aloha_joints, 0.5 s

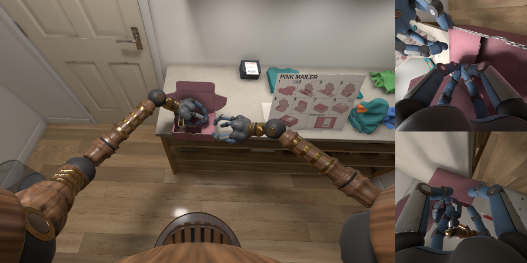R joints 82 50 -115 114 67 -40 -105, 597 -111 902, 38 69 -62, -77 60 21, 56, tips 0 -39 179, 36 0 179, 0 36 179, -37 0 179. L joints 45 38 -81 89 79 -63 -13, 669 -40 895, 4 -77 -63, -73 41 -55, 2, tips 0 11 178, 9 0 178, -1 -10 179, -10 1 179. Torso joints 449. Base. Head 0 58. Camera 105 -1 1678, 53 0 -85, 0 -100 0
[0.785, 0.667, -1.421, 1.547, 1.382, -1.094, -0.236, 0.01, 0.000, 0.011, 0.178, 0.009, 0.000, 0.178, -0.001, -0.010, 0.179, -0.010, 0.001, 0.179, 1.427, 0.866, -2.013, 1.987, 1.169, -0.696, -1.840, 0.29, 0.000, -0.039, 0.179, 0.036, 0.000, 0.179, 0.000, 0.036, 0.179, -0.037, 0.000, 0.179, 0.449, 0.000, 0.000, 0.000, -0.001, 1.011]

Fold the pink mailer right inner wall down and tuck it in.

[0.786, 0.667, -1.422, 1.549, 1.381, -1.095, -0.234, 0.00, 0.000, 0.000, 0.173, -0.007, 0.000, 0.170, 0.000, 0.007, 0.170, 0.007, 0.000, 0.170, 1.277, 0.760, -1.720, 1.662, 1.712, -1.009, -2.130, 0.25, 0.000, -0.035, 0.179, 0.035, 0.000, 0.178, 0.000, 0.034, 0.179, -0.035, 0.000, 0.179, 0.448, 0.000, 0.000, -0.001, 0.000, 1.012]
